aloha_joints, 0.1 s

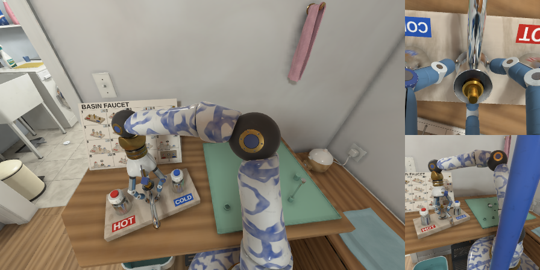R joints 8 30 68 94 -21 83 -16, 352 281 88, -17 -5 -99, 18 98 -8, 50, tips 0 -33 147, 29 16 147, -29 17 146. Torso joints 374. Base. Camera 25 139 571, 77 -11 -62, -14 -99 0
[0.137, 0.515, 1.191, 1.632, -0.360, 1.449, -0.275, 0.35, 0.000, -0.033, 0.147, 0.029, 0.016, 0.147, -0.029, 0.017, 0.146, 0.374, 0.000, 0.000, 0.000]

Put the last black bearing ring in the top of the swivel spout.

[0.137, 0.515, 1.191, 1.632, -0.360, 1.449, -0.275, 0.38, 0.000, -0.034, 0.147, 0.030, 0.017, 0.147, -0.031, 0.018, 0.146, 0.374, 0.000, 0.000, 0.000]
